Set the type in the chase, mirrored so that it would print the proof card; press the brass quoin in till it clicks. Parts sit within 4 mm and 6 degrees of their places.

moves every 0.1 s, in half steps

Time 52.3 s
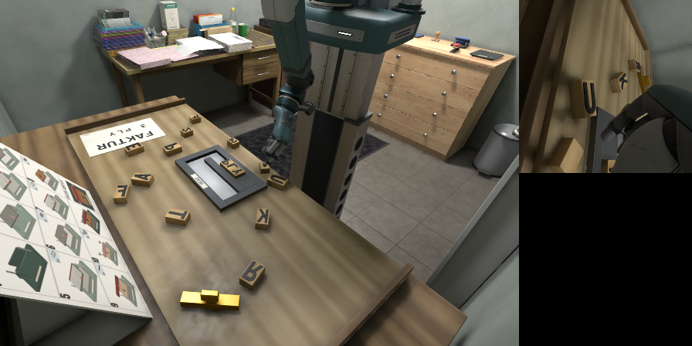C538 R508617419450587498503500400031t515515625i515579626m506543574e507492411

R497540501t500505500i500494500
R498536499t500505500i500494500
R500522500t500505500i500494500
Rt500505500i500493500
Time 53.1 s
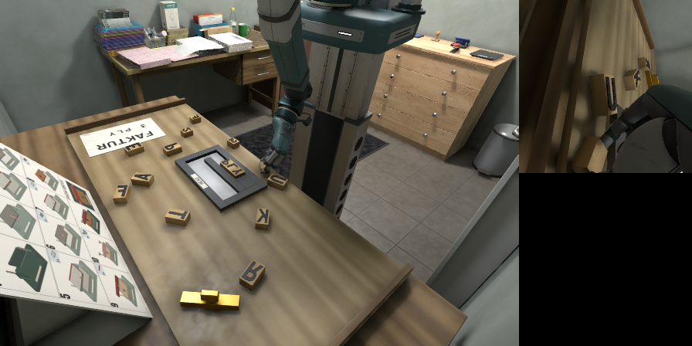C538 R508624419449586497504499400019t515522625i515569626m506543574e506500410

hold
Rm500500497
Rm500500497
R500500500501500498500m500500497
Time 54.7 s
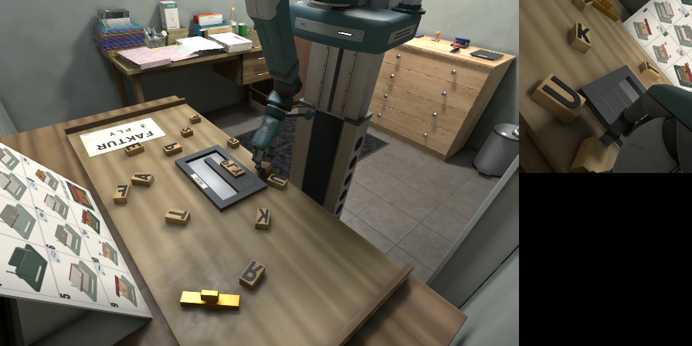C538 R507623419502600498437500422018t515523624i515568626m507545565e500490416

R487460505483524496500
R470438508483514510500
R437452515481514524500
R406480520481518531500
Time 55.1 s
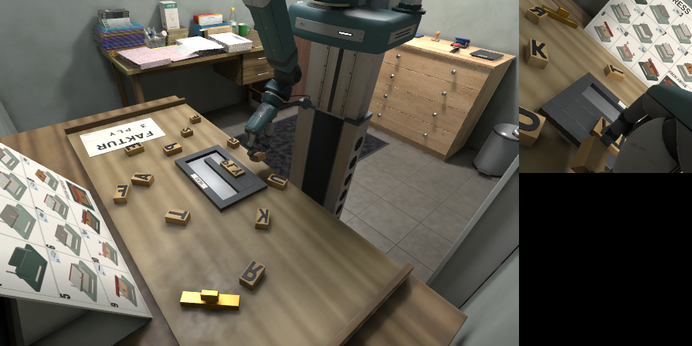C538 R500614420496599485427487433018t515523624i515568626m507545565e495486421

R391498525491520523500
R394504524504520512500
R416504520508514503500
R445504516509508497500
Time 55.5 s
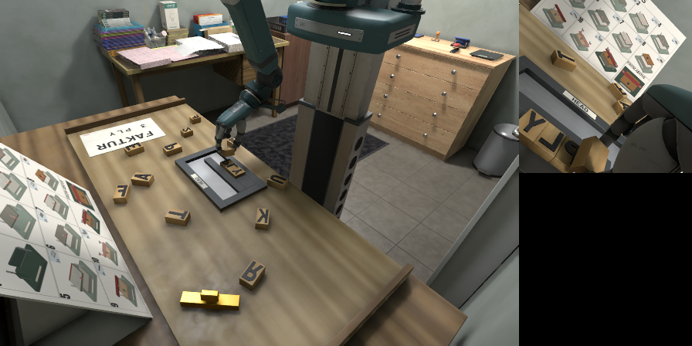C538 R478614424483598486420478444018t515523624i515568626m507545565e484486433

R472502510507504497500
hold
hold
hold
hold
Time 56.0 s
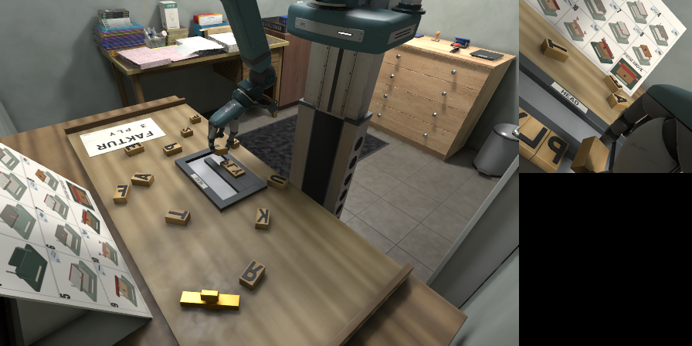C538 R475614425484598489419481445018t515523624i515568626m507545565e483484436

R496510502500502500500
R493520503
R496522502500502500500
R501518503
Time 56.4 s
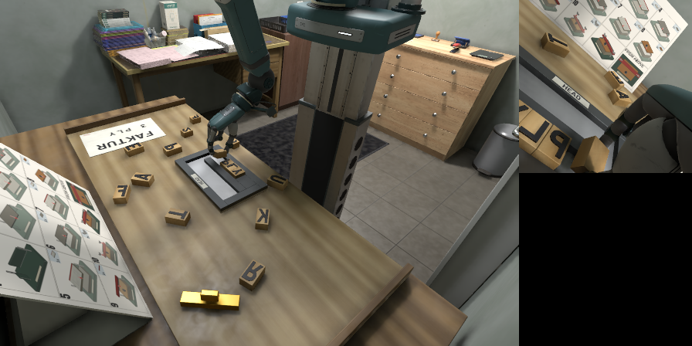C538 R474618426484598489418481445018t515523624i515568626m507545565e482487436

R504512505
R505504506
R503500502501500498500
R500502500503500495500
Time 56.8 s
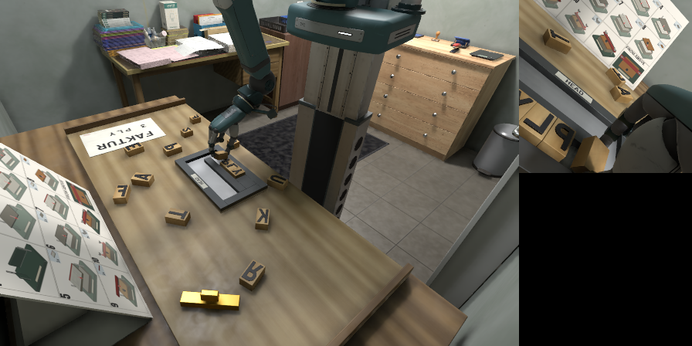C538 R475619427485598489418481446018t515524624i515568626m507545565e481489436

R497504498509500487500
R495506497512500482500
R493506495514500480500t499506499
R495506494511500484500
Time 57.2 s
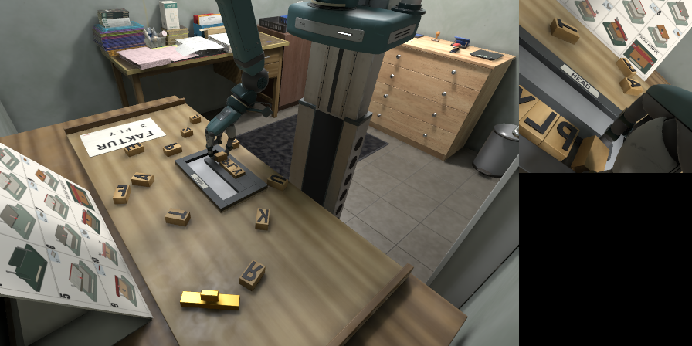C538 R474620426494600495417492445018t515524624i515569626m507545565e482483436

R502504489505500489500
R510500485499500494500
R512502486497500498500
R508504488
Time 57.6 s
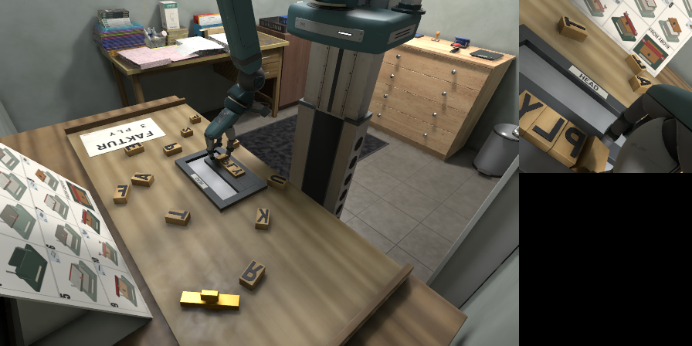C538 R476621424501600498417500445018t514523625i515568626m507545565e484482435

R503504495498500499500
R501506498
hold
hold
R501488498
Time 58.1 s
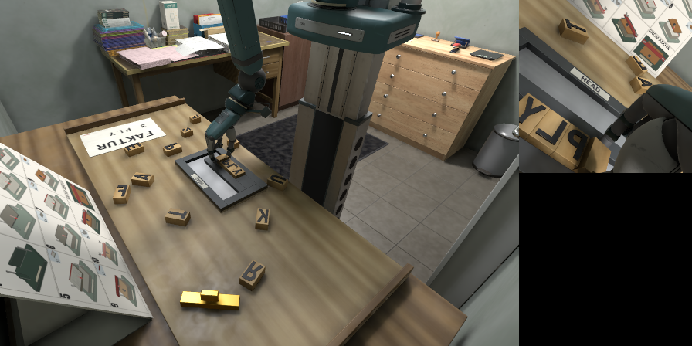C538 R476621423501600497417500445018t514523624i515568626m507545565e484482434

R500472500500500500500t502507499
R499464504495500507500
R498468511491500516500
R494482515490500522500
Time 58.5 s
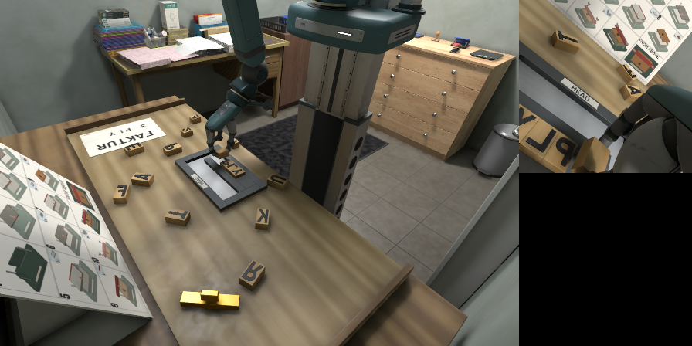C538 R475614424496600494417493445018t515523625i515568626m507545565e485477436

R493496517489500524500
R495500511491500516500
R498500503
R500500500499500502500
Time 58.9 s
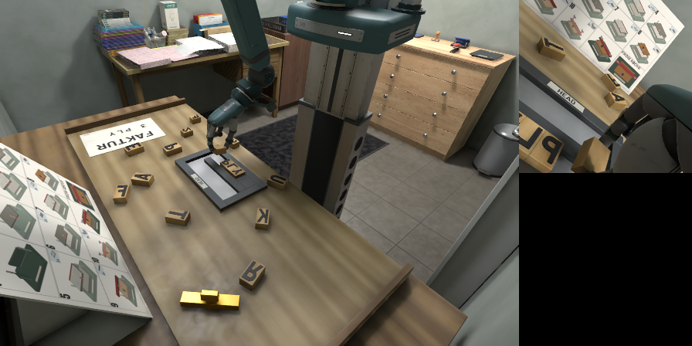C538 R474614426485598489418481446018t515523625i515568626m507545565e482483436

hold
hold
R483500518499504504500
R466500539502510508500
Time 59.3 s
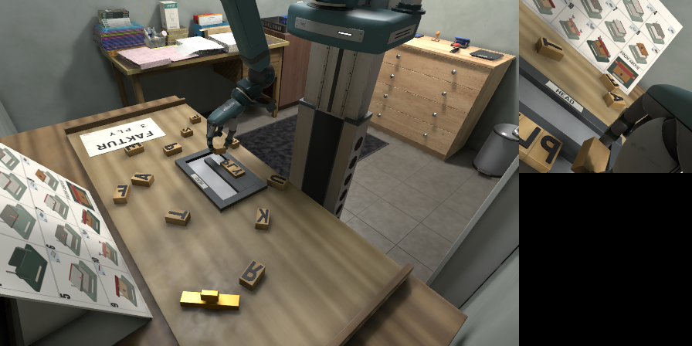C538 R473614427483598489418480447018t515523625i515568626m507545565e481484438

R441502564510514507500
R426506583517518500500
R425512584522516486500
R433520573523514477500
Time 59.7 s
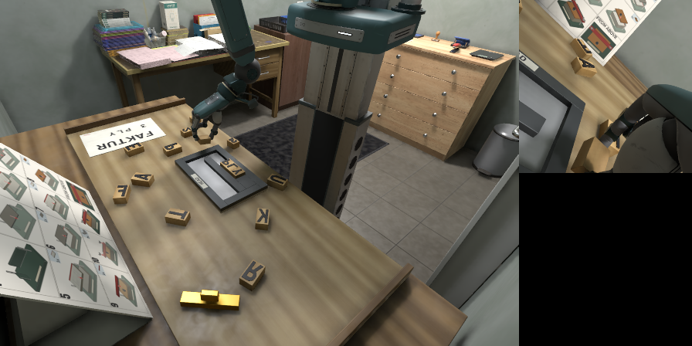C538 R459615443484599501412486454018t515523625i515568626m507545565e475481452

R458530547515508481500
R483538522507504490500
R494532508
R498520503
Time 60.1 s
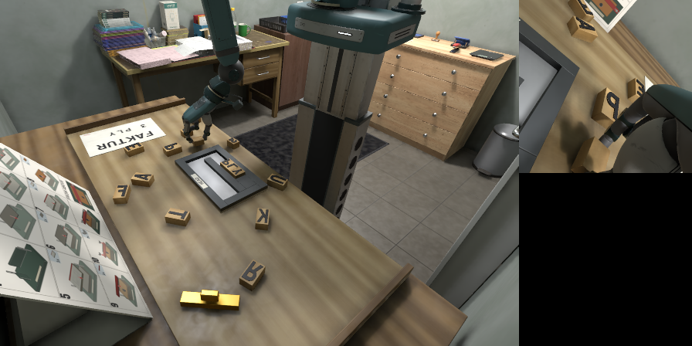C538 R453622449493599508410498457018t515523625i515568626m507545565e472483458

R501510503
hold
hold
hold
hold
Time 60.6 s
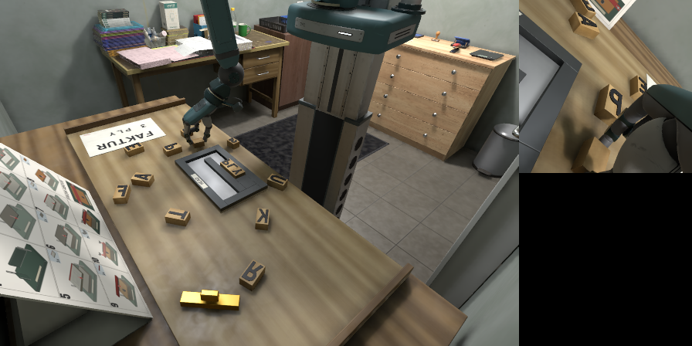C538 R453624450493599508410497457018t515523625i515568626m507545565e472484458

hold
hold
hold
R500498500t500504499i500496499
Rt499500500i500499500
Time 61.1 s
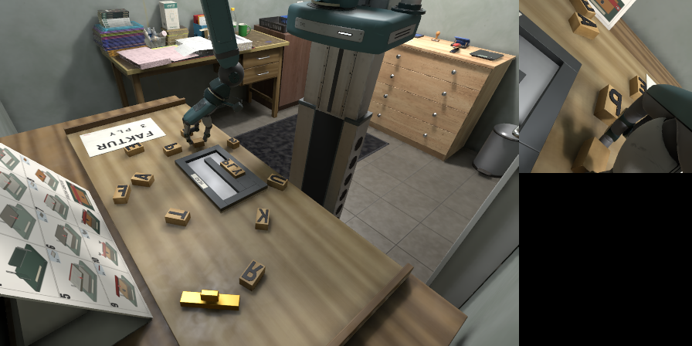C538 R453623450493599508410497457019t515523625i515568626m507545565e472484458

R500498500t500498500i500502500
R500496500t500496500i500504500
R500494500t500490500i500512500m500500502
R500488500m500499505
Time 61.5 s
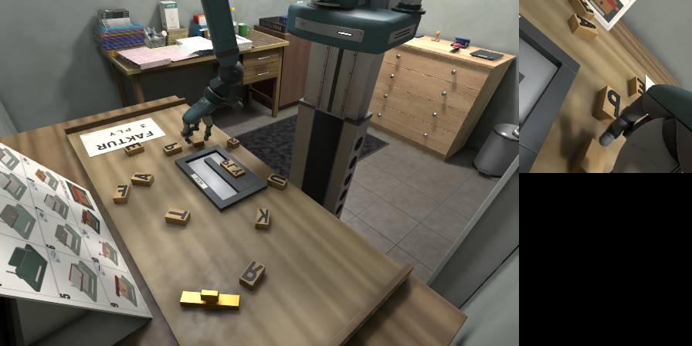C538 R454623450493599508410497457029t514517625i515576626m507545566e472483458

R500472500t500495500i500507500m500499507
R500458500t501499500
R499464502506494499500m500500504
R499478502510488500500
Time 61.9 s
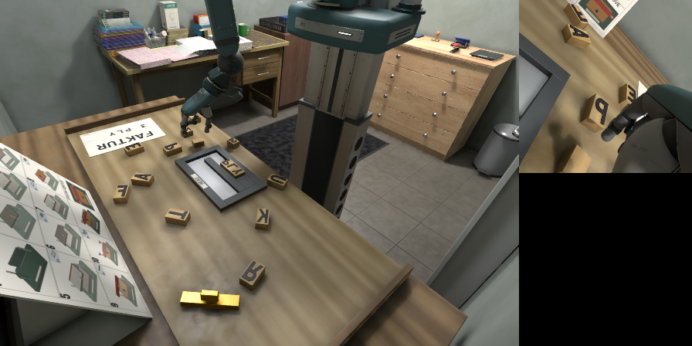C538 R453615450493599511411499455033t515514625i515580626m507544573e474476459

R497490501508490498500t500501500i500499500m500500502
hold
R500500500500500500500
hold
